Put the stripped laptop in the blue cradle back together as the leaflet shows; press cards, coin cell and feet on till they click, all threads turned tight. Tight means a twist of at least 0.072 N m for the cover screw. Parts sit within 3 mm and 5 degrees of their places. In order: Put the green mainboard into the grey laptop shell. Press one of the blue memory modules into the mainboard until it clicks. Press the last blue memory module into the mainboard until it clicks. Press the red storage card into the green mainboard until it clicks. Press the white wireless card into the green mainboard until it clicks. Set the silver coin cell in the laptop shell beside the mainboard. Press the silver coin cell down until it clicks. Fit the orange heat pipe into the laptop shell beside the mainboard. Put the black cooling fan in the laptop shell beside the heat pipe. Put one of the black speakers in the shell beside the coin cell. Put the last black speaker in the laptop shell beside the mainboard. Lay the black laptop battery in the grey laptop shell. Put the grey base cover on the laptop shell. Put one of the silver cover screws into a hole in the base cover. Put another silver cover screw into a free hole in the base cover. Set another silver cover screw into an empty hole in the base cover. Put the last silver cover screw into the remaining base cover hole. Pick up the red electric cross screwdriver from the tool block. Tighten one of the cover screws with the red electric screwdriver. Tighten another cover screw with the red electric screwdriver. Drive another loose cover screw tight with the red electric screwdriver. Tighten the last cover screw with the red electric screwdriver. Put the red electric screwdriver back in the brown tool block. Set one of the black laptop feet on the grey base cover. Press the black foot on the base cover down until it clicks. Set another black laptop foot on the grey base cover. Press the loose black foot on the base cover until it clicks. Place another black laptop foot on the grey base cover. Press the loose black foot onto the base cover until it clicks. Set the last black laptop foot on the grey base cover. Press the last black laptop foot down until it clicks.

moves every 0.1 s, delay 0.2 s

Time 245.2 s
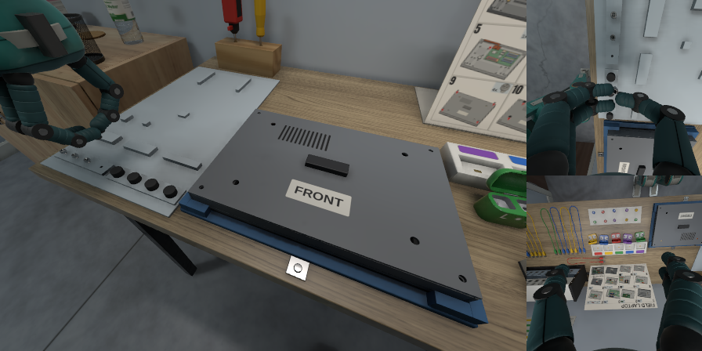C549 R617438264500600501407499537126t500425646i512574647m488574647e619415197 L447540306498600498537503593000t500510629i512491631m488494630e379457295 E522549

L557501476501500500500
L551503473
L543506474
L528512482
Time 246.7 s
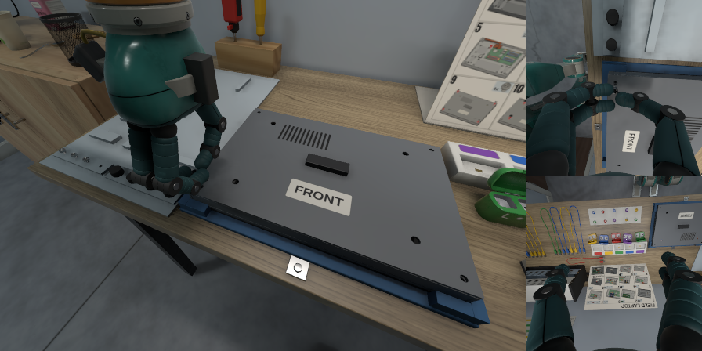C549 R617438264500600501407499537126t500425646i512574647m488574647e619415197 L480545291498600498537502593000t500510629i512491631m488494630e410480313 E522549

L500507500
L500504500
L500503500i500504498m500501500
L500502500
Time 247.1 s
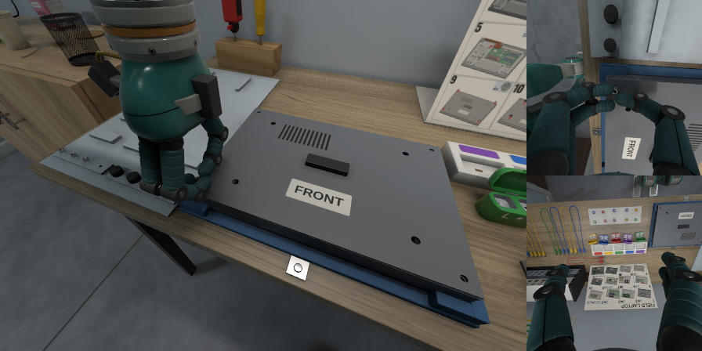C549 R617438264500600501407499537126t500425646i512574647m488574647e619415197 L480549292498600497537503593000t500510629i512491631m488494630e410483312 E522549

L500501500
hold
hold
hold
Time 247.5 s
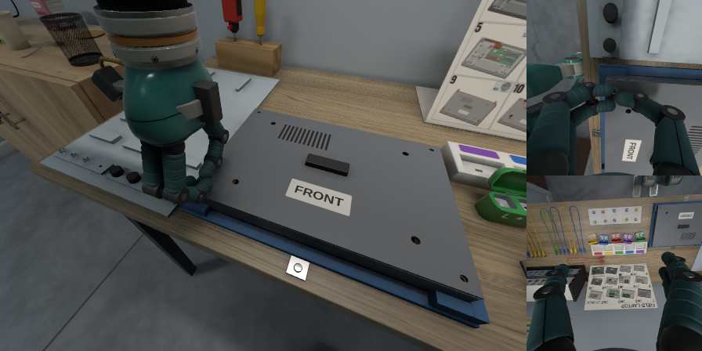C549 R617438264500600501407499537126t500425646i512574647m488574647e619415197 L480550292498600497537503593000t500510629i512491631m488495630e410483312 E522549

L500501500t500498500
L501503500
L501502500500500499500
Lm500499500
L501500500
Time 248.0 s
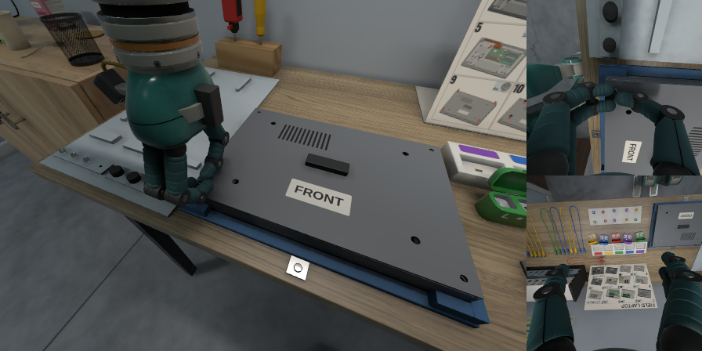C549 R617438264500600501407499537126t500425646i512574647m488574647e620415197 L480550292498600497537503593000t500510630i512491631m488495630e410483312 E522549

Lt500499499
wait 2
Li500502499
Lt500499500i500500501
Lt500502500i500498500m500498500
Lt500503500i500497500m500497500
Lt500504500i500496500m500496500
Li500496500
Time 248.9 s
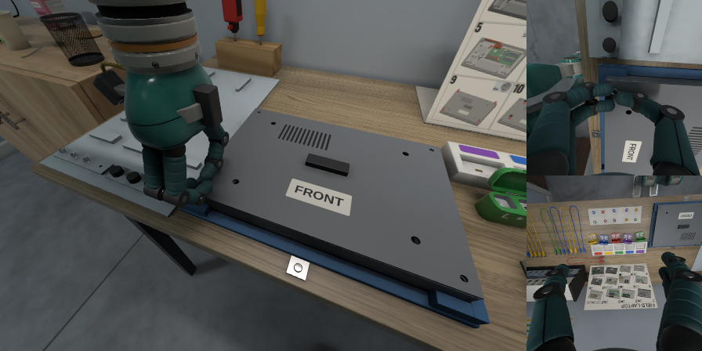C549 R617438264500600501407499537126t500425646i512574647m488574647e620415197 L480550292499600497537503593001t500511630i512491631m488493630e409483312 E522549

Li500496500
Li500499500m500498501
Lm500498501
Lm500498501
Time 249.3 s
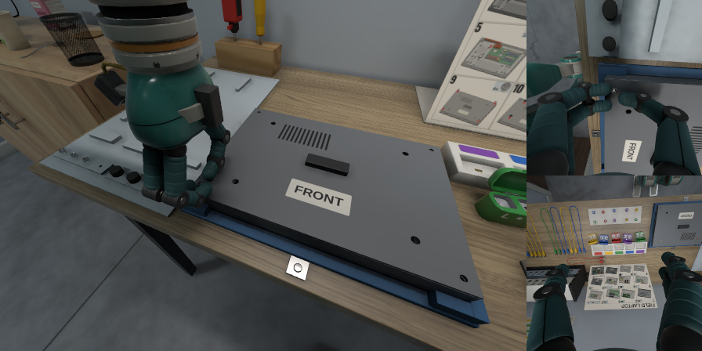C549 R617438264500600501407499537126t500425646i512574647m488574647e619415197 L480550292499600497537503593009t500514630i512487631m488489630e409483312 E522549

hold
hold
Lt500500499m500499500
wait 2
L499490500
L495480501
L480475507
L464477513500500501500e461464488
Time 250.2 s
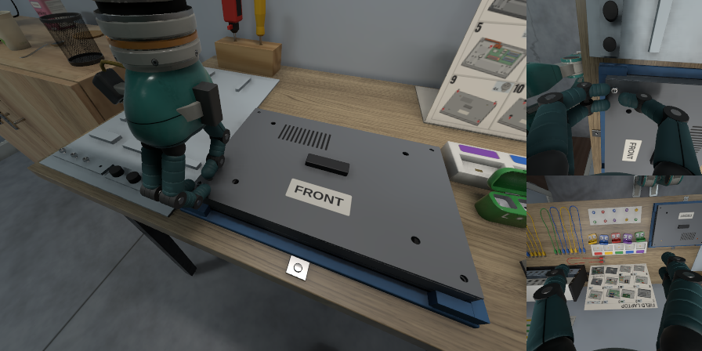C549 R617438264500600501407499537126t500425646i512574647m488574647e619415197 L480547292499600497537503593010t500514629i512487631m488488631e408481312 E522549

L451485517e450460477
L445494519e447460468
L442499519
L443499520
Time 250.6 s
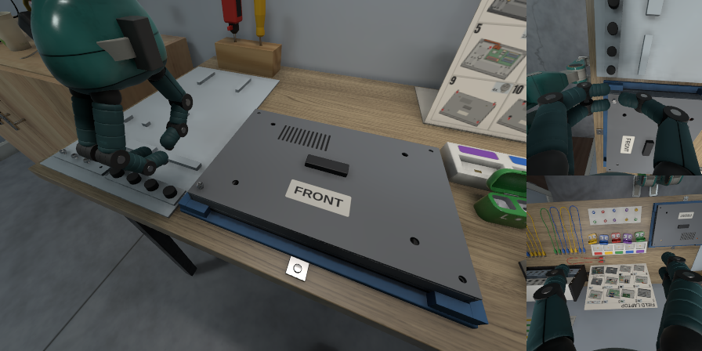C549 R617438264500600501407499537126t500425646i512574647m488574647e619415197 L466540297498600498537503593010t500514629i512487631m488487631e394469307 E522549

L443502521
L444508520
L455519516
L468529512
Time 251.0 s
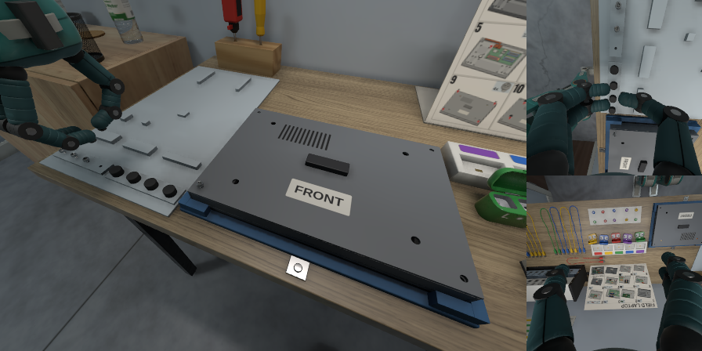C549 R617438264500600501407499537126t500425646i512574647m488574647e620415197 L441539305498600497537503593010t500514629i512487631m488487631e376451290 E522549

L483529506
L495521502
L500511500
hold
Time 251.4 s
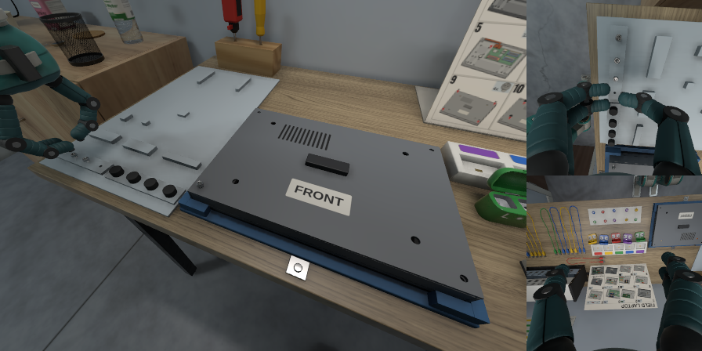C549 R617438264500600501407499537126t500425646i512574647m488574647e620415197 L426551310498600497537503593010t500514629i512487631m488487631e373450285 E522549

hold
hold
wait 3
L499507501
L498513502
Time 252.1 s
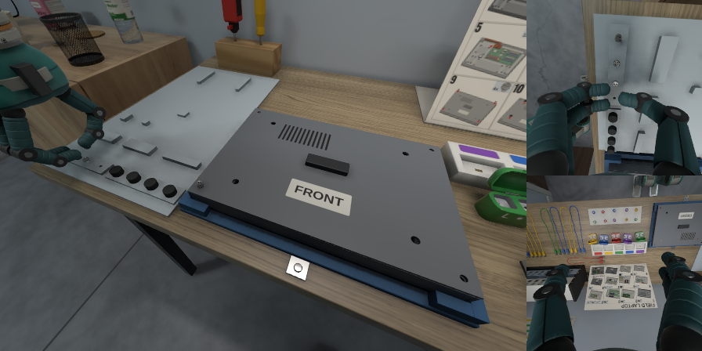C549 R617438264500600501407499537126t500425646i512574647m488574647e619415197 L426552310498600497537503593010t500514629i512487631m488487631e373451285 E522549

L499512501
L500508500
L500504500
hold
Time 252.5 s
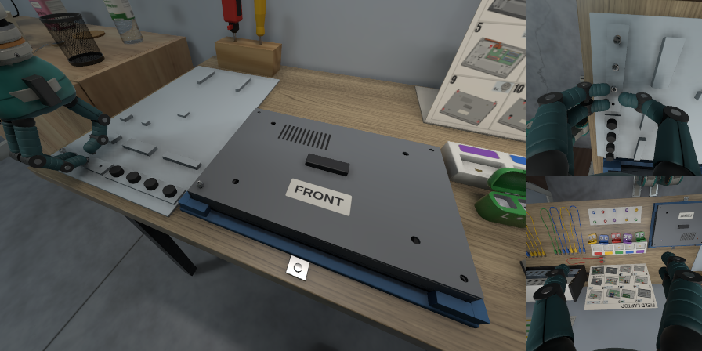C549 R617438264500600501407499537126t500425646i512574647m488574647e620415197 L425556311498600497537503593010t500514629i512487631m488487631e373454286 E522549

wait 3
Lt500495500i500506499m500505500
hold
Lm500505500
Lt500496500i500505500m500505500
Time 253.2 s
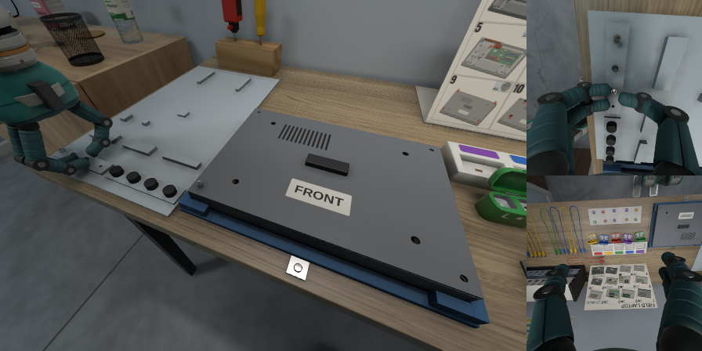C549 R617438264500600501407499537126t500425646i512574647m488574647e619415197 L425557311498600497537503593006t500512629i512489631m488489631e373454286 E522549

Lt500500499i500501499m500500499
Lt500499498i500502498m500500499
hold
L500499500t500497499i500504499m500502500
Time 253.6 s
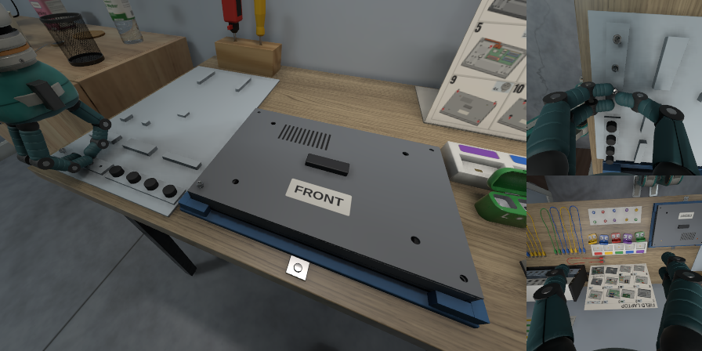C549 R617438264500600501407499537126t500425646i512574647m488574647e619415197 L425557311498600497537503593001t500510630i512491631m488493630e373454287 E522549

hold
L500498501
hold
hold
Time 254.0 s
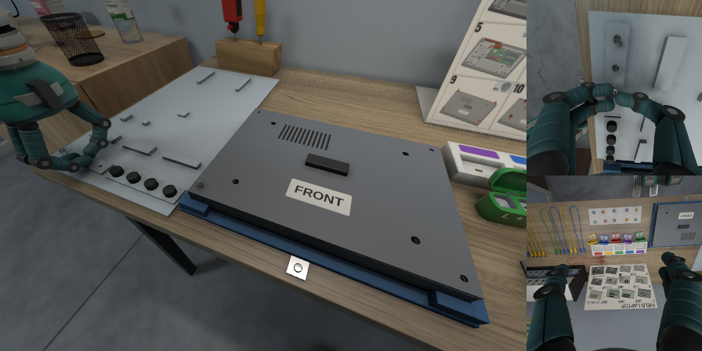C549 R617438264500600501407499537126t500425646i512574647m488574647e619415197 L425557311498600497537503593000t500510630i512491632m488494630e373454286 E522549

L500500500
hold
hold
hold
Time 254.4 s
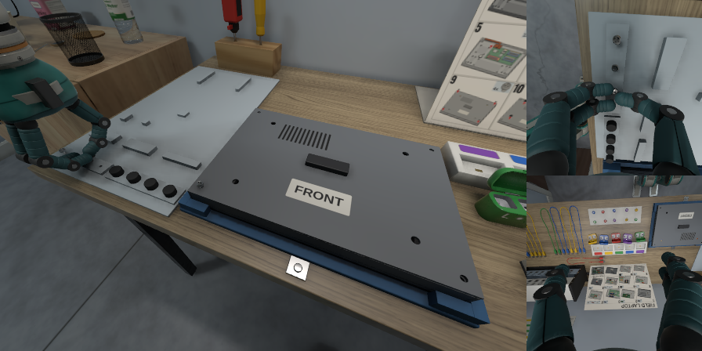C549 R617438264500600501407499537126t500425646i512574647m488574647e619415197 L425557311498600497537503593000t500510630i512491632m488495630e373454286 E522549

L500496500
L500490500
L501481500
L506472499
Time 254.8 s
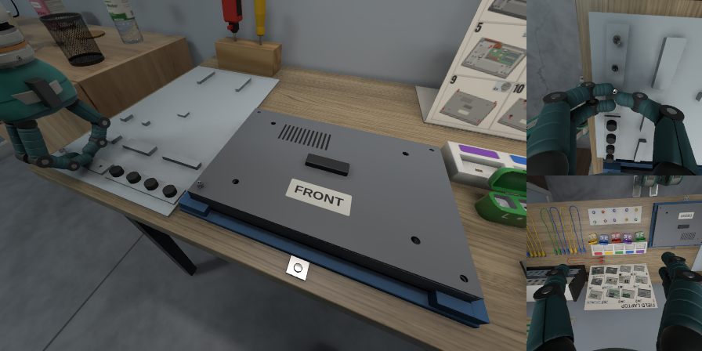C549 R617438264500600501407499537126t500425646i512574647m488574647e619415197 L425556311498600497537503593000t500510630i512491632m488495630e373453286 E522549

L520467495
L537467491
L550478489e517517526
L558491488500500501500
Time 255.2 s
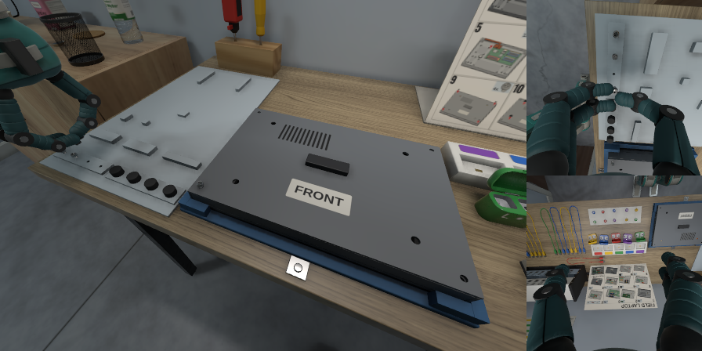C549 R617438264500600501407499537126t500425646i512574647m488574647e620415197 L429545310498600498537503593000t500510630i512491632m488495630e373448285 E522549

L561498487
L561500487
L561500487t500499499i500505497e552536537
L561500486e559530533
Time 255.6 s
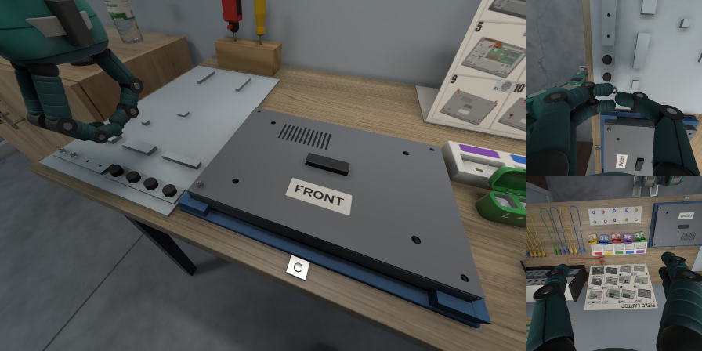C549 R617438264500600501407500537126t500425646i512574647m488574647e620415197 L453539305497600498537503593000t500510630i512491632m488495630e384460299 E522549

L561501485500500499500e563527527
L561502482e565525521
L559500479
L558500476
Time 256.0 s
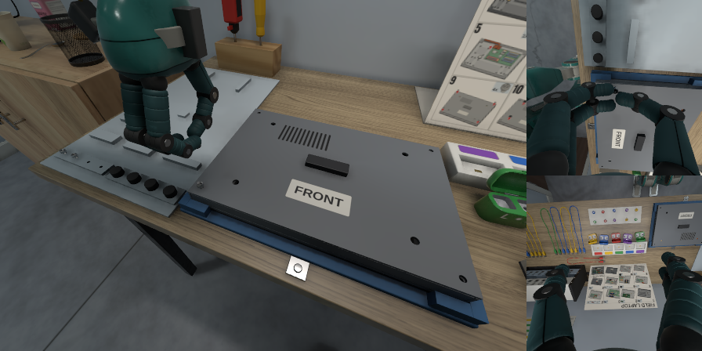C549 R617438264500600501407500537126t500425646i512574647m488574647e619415197 L484540298497600498537503593000t500510630i512492631m488495630e416477316 E522549

L556501472
L555501470
L554501469
L554500468
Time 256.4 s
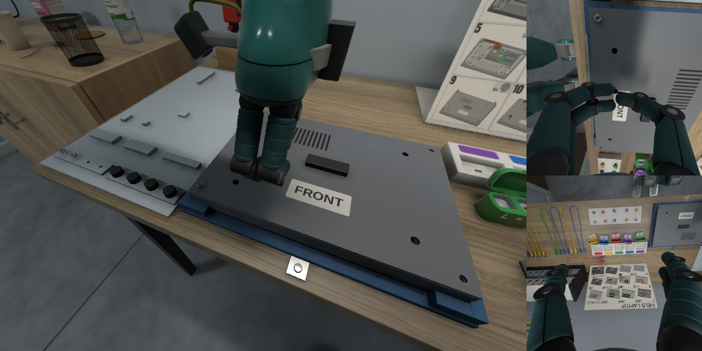C549 R617438264500600501407500537126t500425646i512574647m488574647e619415197 L509540287498600497537503593000t500510630i512492631m488495630e446485317 E522549

L555500468
L554501469
L550504471
L543507474
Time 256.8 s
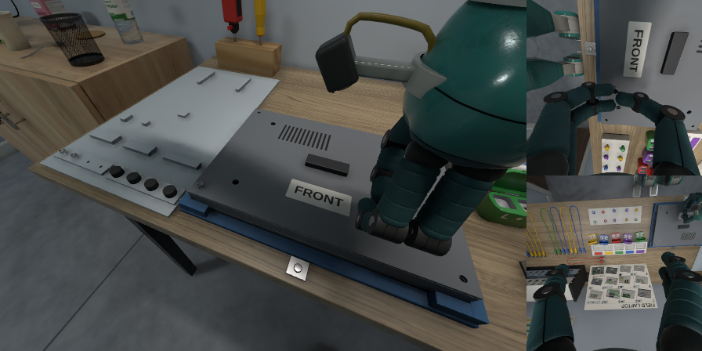C549 R617438264500600501407500537126t500425646i512574647m488574647e619415197 L530540275497600497537503593000t500510630i512492631m488495630e466486312 E522549

L528511483
L514513492
L505509498
hold
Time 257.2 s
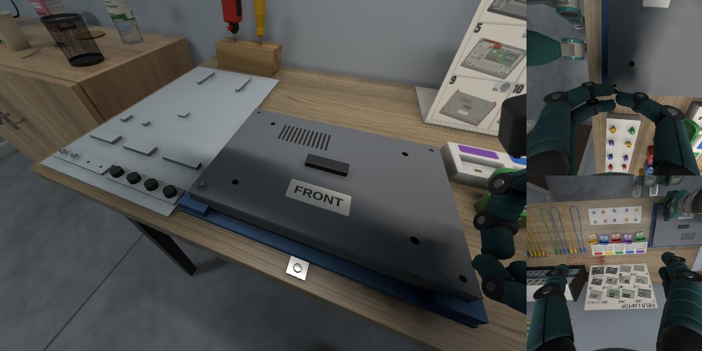C549 R617438264500600501407499537126t500425646i512574647m488574647e619415197 L549544264497600497537503593000t500510630i512492631m488495630e485488301 E522549

hold
hold
hold
hold
hold
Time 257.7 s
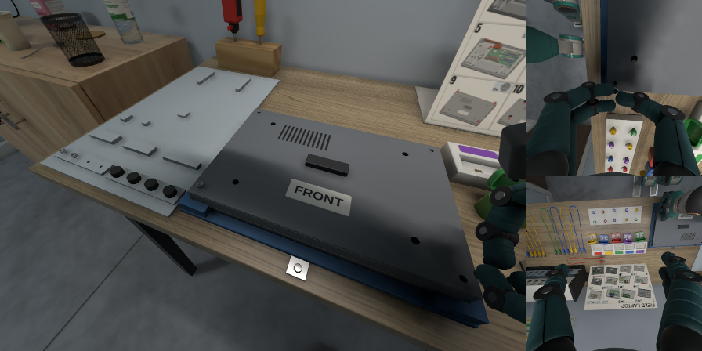C549 R617438264500600501407499537126t500425646i512574647m488574647e619415197 L549545264498600497537503593000t500510630i512492631m488495630e485488301 E522549

L500506500
L500511500
L500509499
L500506500
L500505500
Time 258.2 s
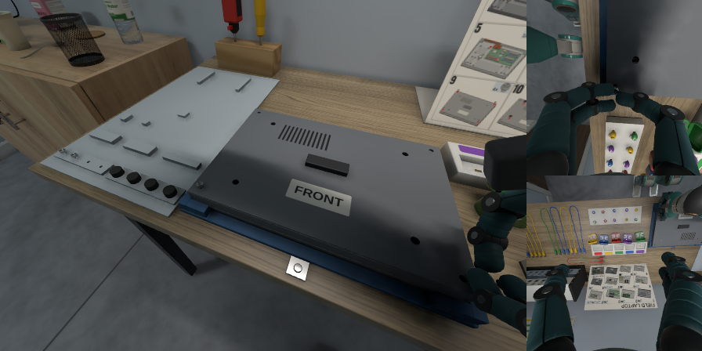C549 R617438264500600501407499537126t500425646i512574647m488574647e619415197 L549548264498600497537503593000t500510630i512492631m488495630e485490301 E522549

L500504500
hold
hold
Lt500497498i500503498
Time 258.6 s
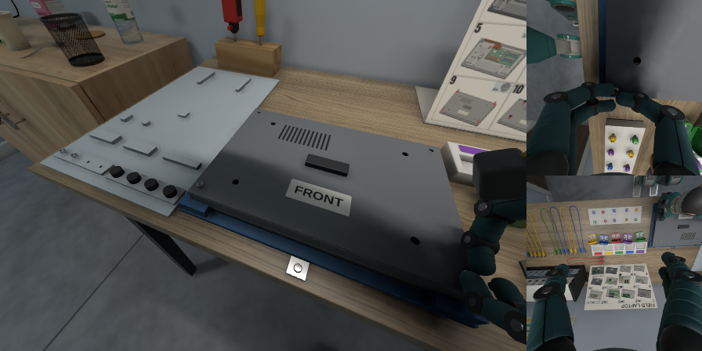C549 R617438264500600501407499537126t500425646i512574647m488574647e619415197 L549550264498600497537503593000t500510630i512492631m488495630e485491300 E522549

hold
hold
L500501501
L500502501500500499500t500498499
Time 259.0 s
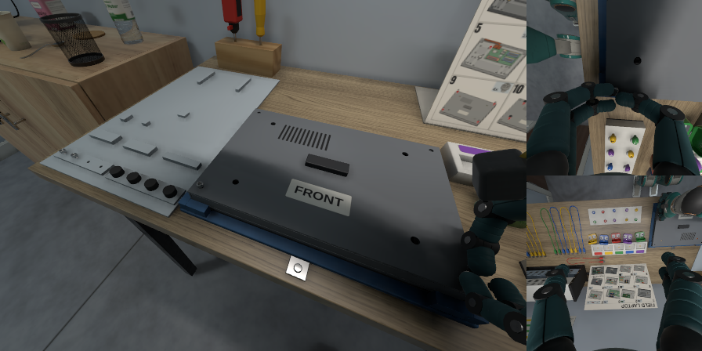C549 R617438264500600501407499537126t500425646i512574647m488574647e619415197 L549550264498600497537503593000t500510630i512491632m488495630e485491300 E522549

hold
hold
Lm500499500
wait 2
L500501501
L500502501500500501500
Lt500499500
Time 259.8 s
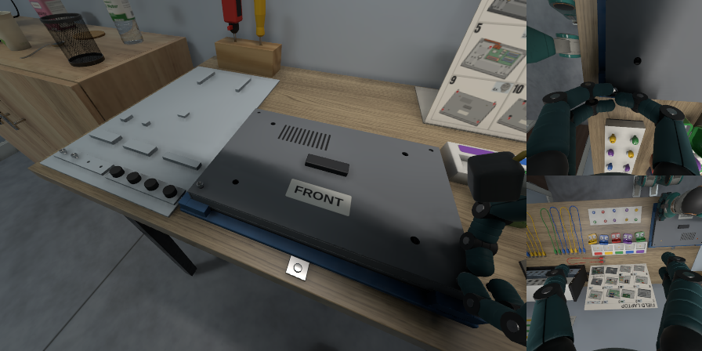C549 R617438264500600501407499537126t500425646i512574647m488574647e619415197 L550551264499600497537503593000t500510629i512491632m488494630e484491300 E522549

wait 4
L500500500
hold
hold
hold
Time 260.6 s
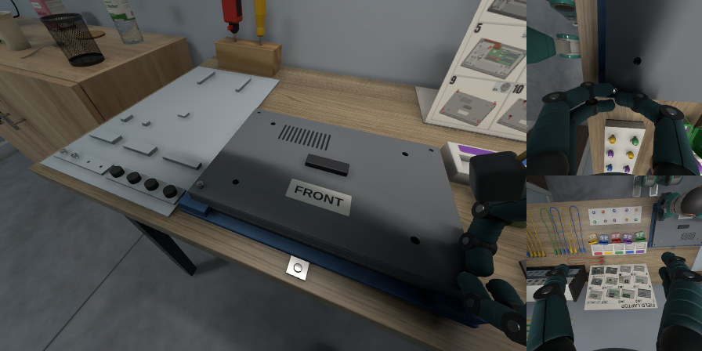C549 R617438264500600501407499537126t500425646i512574647m488574647e619415197 L550551264498600497537503593000t500509630i512491632m488494630e485491300 E522549

Li500502499
Lt500499500i500501500
Lt500501500i500499500m500499500
Lt500503500i500497500m500497500
Lt500505500i500496500m500496500
Lt500504500i500496500
Lt500502500i500498500m500496501
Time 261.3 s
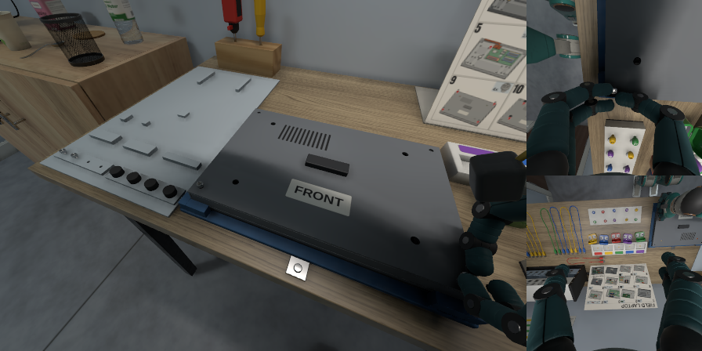C549 R617438264500600501407499537126t500425646i512574647m488574647e619415197 L550551264498600497537503593004t500512630i512488632m488492630e485491300 E522549

hold
Li500501499
hold
Lm500499500
hold
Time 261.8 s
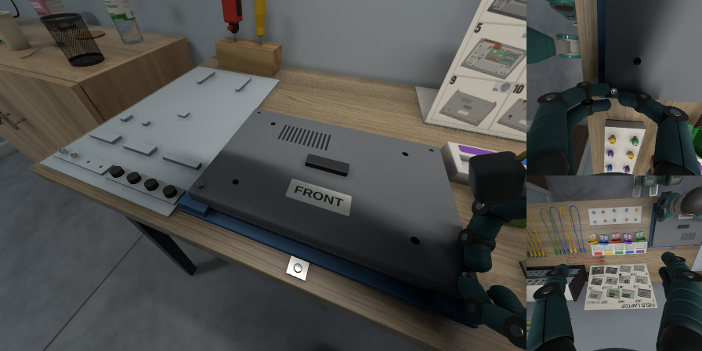C549 R617438264500600501407499537126t500425646i512574647m488574647e619415197 L550551264498600497537503593009t500514630i512487631m488488631e485491300 E522549

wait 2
L499490501
L495480502
L480476508
L463478514
L451486520
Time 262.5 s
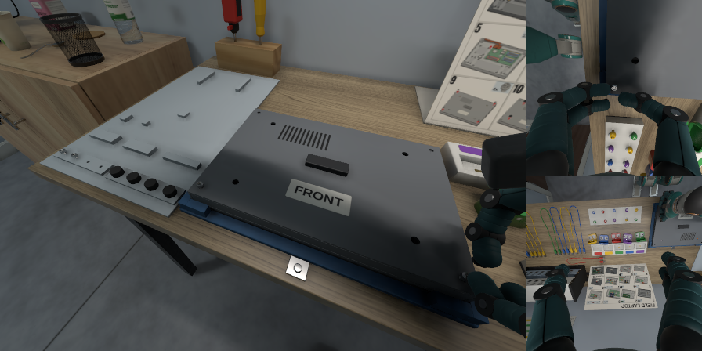C549 R617438264500600501407499537126t500425646i512574647m488574647e619415197 L548545265498600497537503593009t500514630i512487631m488488631e482488304 E522549

L445494522
L442499522
L442500522
L442500522
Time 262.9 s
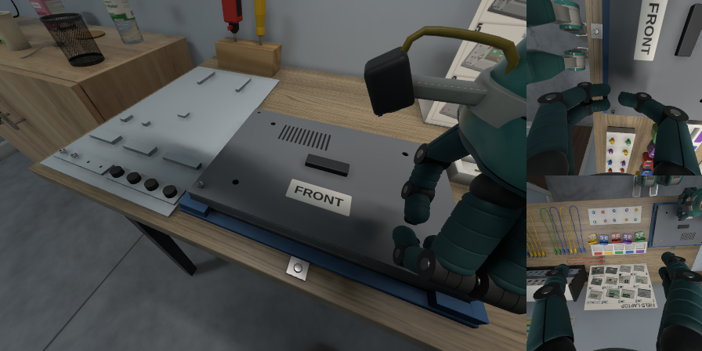C549 R617438264500600501407499537126t500425646i512574647m488574647e619415197 L526540273499600498537503593009t500514630i512487631m488488631e460487314 E522549

L442500522
L443500521
L443500521
L443500522
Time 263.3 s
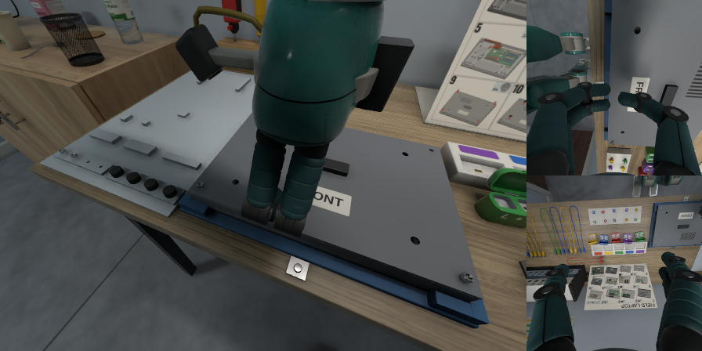C549 R617438264500600501407499537126t500425646i512574647m488574647e619415197 L500540283499600498537503593009t500514630i512487631m488488631e431484317 E522549

L443500522
L442500522
L442500522e437464470
L443500522e444458466
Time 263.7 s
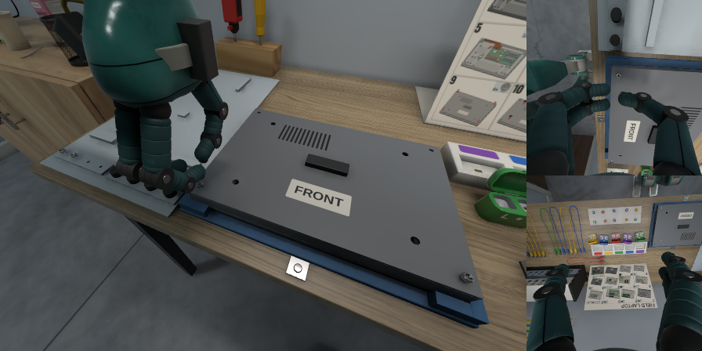C549 R617438264500600501407499537126t500425646i512574647m488574647e619415197 L475540292498600498537503593009t500514630i512487631m488488631e400474310 E522549

L443500523
L443500523
L442501522
L442503522
